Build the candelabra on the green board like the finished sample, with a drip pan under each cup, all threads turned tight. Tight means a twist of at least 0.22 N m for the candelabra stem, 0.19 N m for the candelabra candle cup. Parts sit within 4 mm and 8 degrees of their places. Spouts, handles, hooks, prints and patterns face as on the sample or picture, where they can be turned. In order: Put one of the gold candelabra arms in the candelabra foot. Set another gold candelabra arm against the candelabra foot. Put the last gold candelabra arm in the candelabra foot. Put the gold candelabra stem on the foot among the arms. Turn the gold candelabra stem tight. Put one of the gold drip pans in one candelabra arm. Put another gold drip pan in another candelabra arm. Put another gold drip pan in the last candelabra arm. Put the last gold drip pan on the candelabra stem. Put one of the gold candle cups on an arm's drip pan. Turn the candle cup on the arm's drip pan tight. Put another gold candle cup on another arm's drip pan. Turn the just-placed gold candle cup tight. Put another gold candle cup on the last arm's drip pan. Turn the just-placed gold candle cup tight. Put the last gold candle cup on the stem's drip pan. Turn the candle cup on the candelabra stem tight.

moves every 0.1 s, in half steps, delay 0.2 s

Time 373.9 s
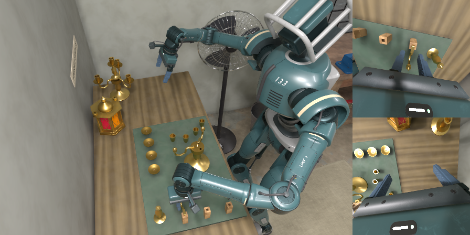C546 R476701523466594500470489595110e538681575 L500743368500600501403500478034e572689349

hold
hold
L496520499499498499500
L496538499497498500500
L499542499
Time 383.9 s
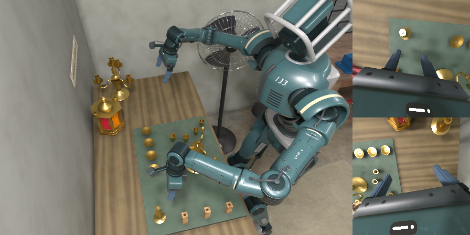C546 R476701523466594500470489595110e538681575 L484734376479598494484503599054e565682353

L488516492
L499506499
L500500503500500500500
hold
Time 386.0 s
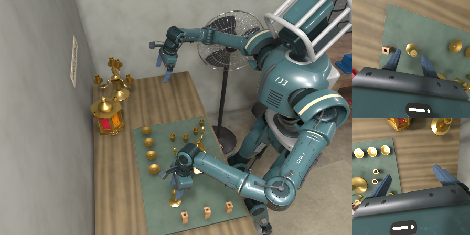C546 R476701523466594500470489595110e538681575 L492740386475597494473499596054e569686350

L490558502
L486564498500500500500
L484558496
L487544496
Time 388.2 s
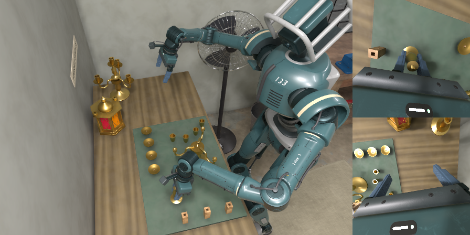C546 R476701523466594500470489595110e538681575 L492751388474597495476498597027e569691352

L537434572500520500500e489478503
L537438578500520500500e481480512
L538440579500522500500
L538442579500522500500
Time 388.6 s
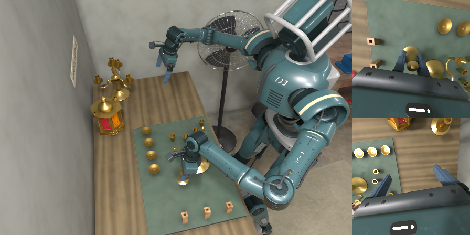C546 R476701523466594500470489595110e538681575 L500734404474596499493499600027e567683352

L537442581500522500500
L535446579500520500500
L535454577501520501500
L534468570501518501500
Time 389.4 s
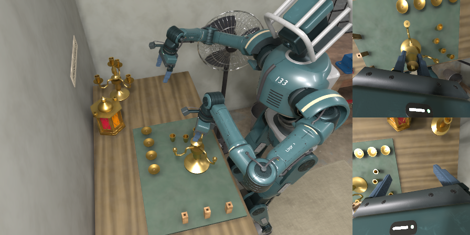C546 R476701523466594500470489595110e538681575 L514717433474596506521499598027e556678362

hold
hold
L501508501501500499500
L503518503500500497500
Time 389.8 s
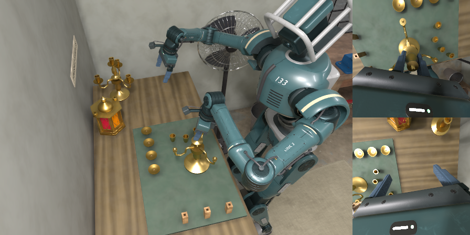C546 R476701523466594500470489595110e538681575 L515718435474596507522499598027e556679363

L504520501
L501516501
L500508500
L500502500
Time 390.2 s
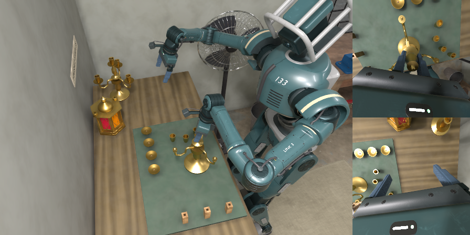C546 R476701523466594500470489595110e538681575 L515722435475597507522499598027e556681363

hold
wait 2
L501502499
L501504499
L500506500
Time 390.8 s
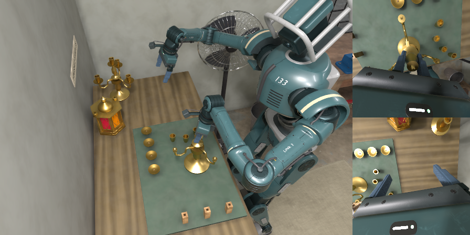C546 R476701523466594500470489595110e538681575 L515723435475597507522499598027e556681363

L500508500
L500510500
L500508500
L500508500
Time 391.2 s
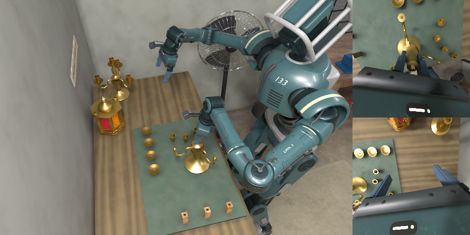C546 R476701523466594500470489595110e538681575 L515724435475597507522499598027e556682363

L503508500500500500500
L500498500
hold
hold
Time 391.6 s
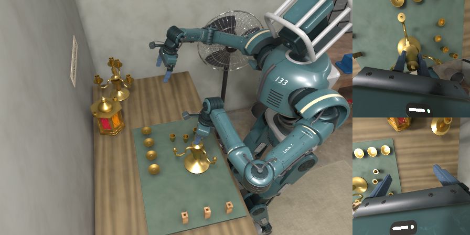C546 R476701523466594500470489595110e538681575 L515725435475597507522499598027e556682363

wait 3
L503500500500500500512
hold
hold
L500500500
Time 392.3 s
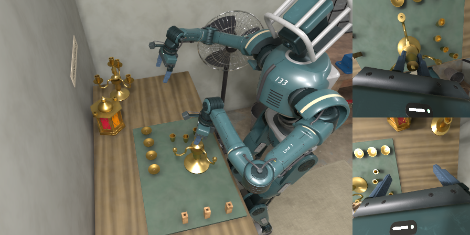C546 R476701523466594500470489595110e538681575 L515725435476597507522499598033e556682363

L500500500504484496508
L500500500511448488500
L501502499515418484500
L501502499515408481500
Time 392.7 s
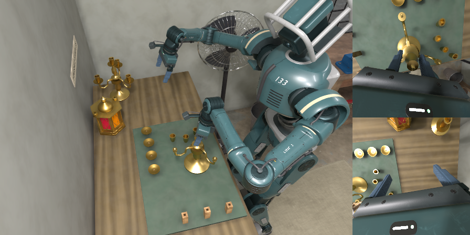C546 R476701523466594500470489595110e538681575 L515725435477597507512496599047e556683364

L501502499512406481500
L503500500511406483500
L503500500507406484500
L503500500505406483500e489486512
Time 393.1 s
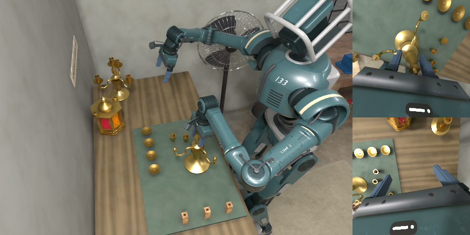C546 R476701523466594500470489595110e538681575 L516725435487599504446489584047e554686367

L503502500504406484492
L501500499499406486500e492490509
L503500500500422489500
L500498500500460494500
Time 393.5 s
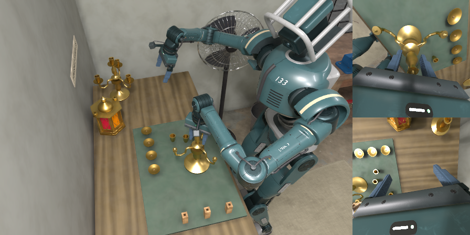C546 R476701523466594500470489595110e538681575 L516725435496600503407495536047e553685369

hold
hold
L500500500500500500477
hold
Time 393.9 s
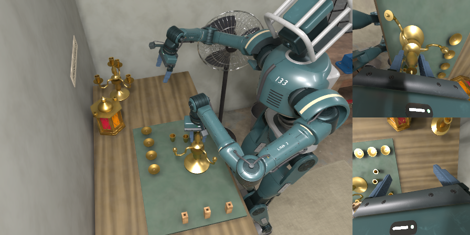C546 R476701523466594500470489595110e538681575 L516725435501600502400501502039e552685371

hold
hold
hold
hold
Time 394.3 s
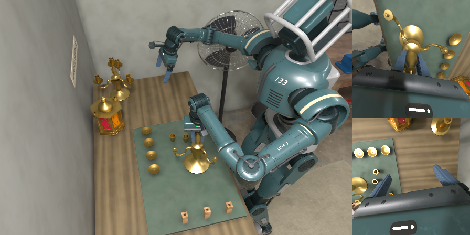C546 R476701523466594500470489595110e538681575 L516725435501600502400501502027e552685371

L503502500500522500500
L503502500500564500500
L503502500500598500500
L503502500501612501500
L503504500501614501500
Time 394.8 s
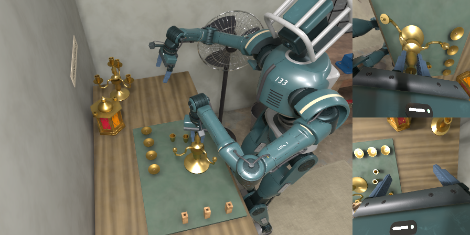C546 R476701523466594500470489595110e538681575 L516725435501600502405500531027e552684370

L501504501501614501500
L503504500501614501500
L503504500503612503500
L503504500504614501500
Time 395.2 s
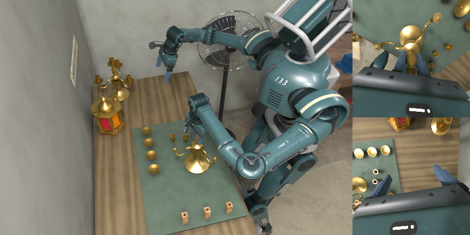C546 R476701523466594500470489595110e538681575 L516725435501600501459500591027e551681370

L501504501503614500500
L501504501504614501500
L503504500506614500500
L503504500504614498500
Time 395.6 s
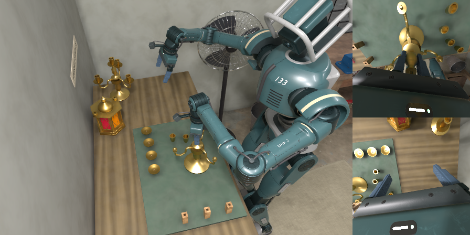C546 R476701523466594500470489595110e538681575 L516725435501600500530500595027e551680370

L503504500504612498500
L503504500504612498500
L503504500504614498500
L503504500504614498500
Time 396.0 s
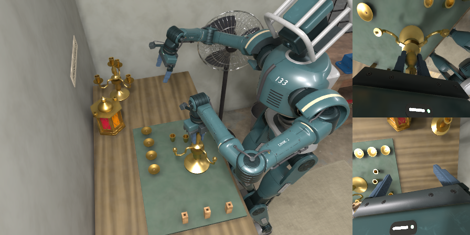C546 R476701523466594500470489595110e538681575 L516725435500600500595500533027e551678370

L503504500503614497500
L503504500503614497500
L503504500503614497500
L503504500503614497500
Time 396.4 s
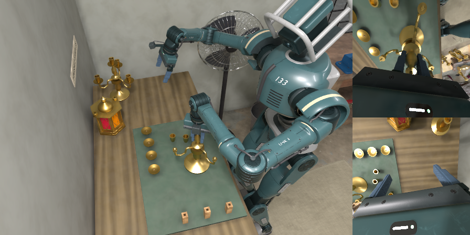C546 R476701523466594500470489595110e538681575 L516725435499600501588501452027e551676369

L503504500501614496500
L503504500500614497500
L503504500500612497500
L503504500500612497500
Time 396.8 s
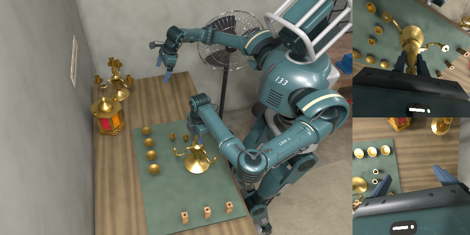C546 R476701523466594500470489595110e538681575 L516725435499600501523501403027e551675369

L503504500500614497500
L503504500500594497500
L501504501500550497500
hold
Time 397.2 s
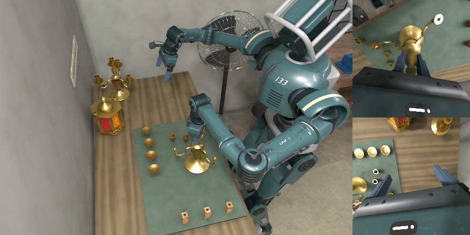C546 R476701523466594500470489595110e538681575 L516725435500600502453501411027e551675369

hold
L500500500500500500500
hold
hold
hold
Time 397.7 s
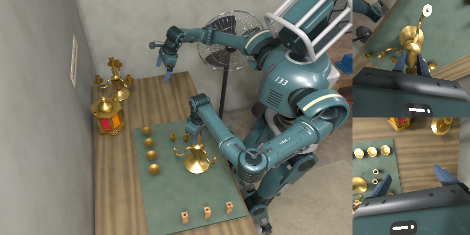C546 R476701523466594500470489595110e538681575 L516725435500600502436501423027e551674369

L500500500500500500512
hold
hold
hold
L500500500500498500500
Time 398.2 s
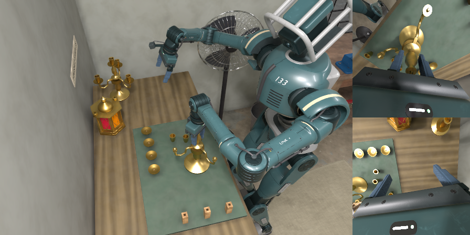C546 R476701523466594500470489595110e538681575 L516725435500600502436501423039e551674369

L500502500499468499500
L500502500499424499500
L501502501499398499500
L501500501500390500500
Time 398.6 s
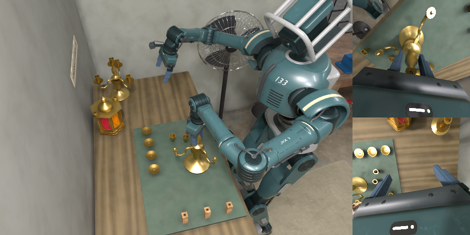C546 R476701523466594500470489595110e538681575 L516726435500600501458501409039e551675369

L500500500500388500500
L499500499500388500500
L500500500500390500500
L500500500500390500500
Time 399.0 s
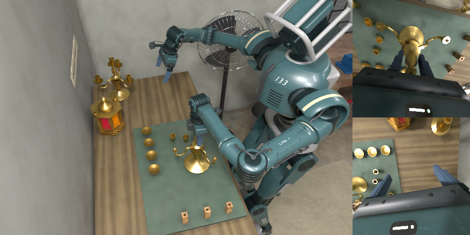C546 R476701523466594500470489595110e538681575 L516726435500600501529501404039e551676369

L500500500500388500500
L500500500500388500500
L500500500500388500500
L500500500500388500500
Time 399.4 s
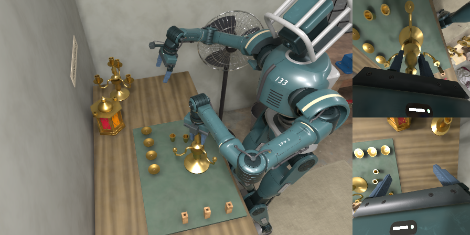C546 R476701523466594500470489595110e538681575 L516726435500600501590500456039e551677369

L500500500501388499500
L500500500501388499500
L500500500500388500500
L500500500500390500500
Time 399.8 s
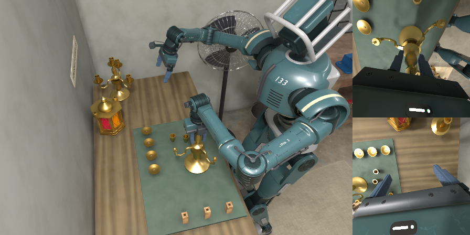C546 R476701523466594500470489595110e538681575 L516726435500600502593499537039e551679369

L500500500499390499500e500500500
L500500500499388499500
L500500500500388500500
L500500500500388500500
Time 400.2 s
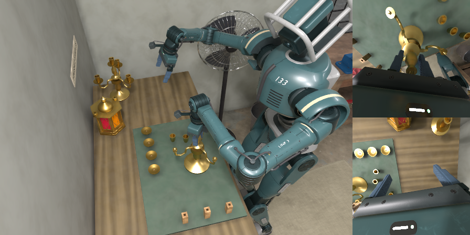C546 R476701523466594500470489595110e538681575 L516726435500600501526499597039e551680370

L500500500500388500500
L501500501500388500500
L500500500501388499500
L500500500500390497500
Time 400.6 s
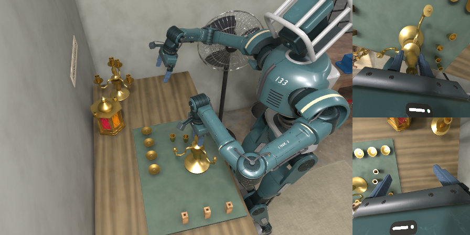C546 R476701523466594500470489595110e538681575 L516726435500600501455499589039e552681370

L500500500499388499500
L500500500500390500500
L500500500500422500500
L501500499500466500500
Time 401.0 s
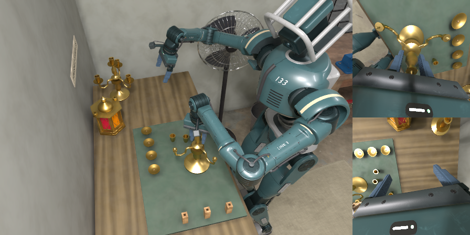C546 R476701523466594500470489595110e538681575 L516726435500600501404500527039e552683370

hold
L500500500500500500477
hold
hold
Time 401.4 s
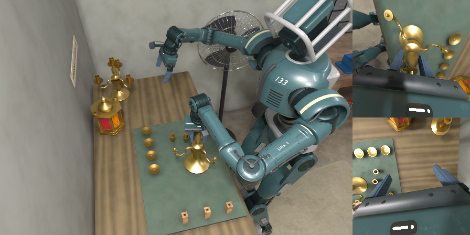C546 R476701523466594500470489595110e538681575 L516725435500600502400500502038e552685370

hold
hold
L501502499500534500500
L501502499500578500500
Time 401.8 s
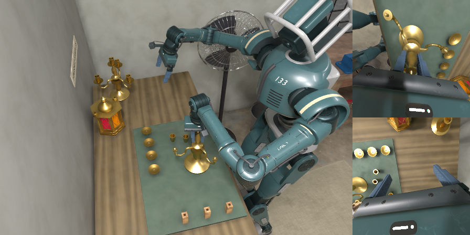C546 R476701523466594500470489595110e538681575 L516725435500600502400500502027e552684370

L501502499500604500500
L501504499500612500500
L501504499500612500500
L501504499500612500500
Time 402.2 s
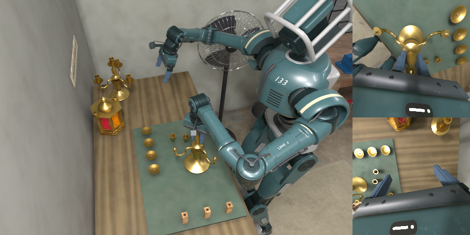C546 R476701523466594500470489595110e538681575 L516725435500600502417499556027e552683370

L501504499501612501500
L501504499501612501500
L500504500501612501500
L500504500501614501500
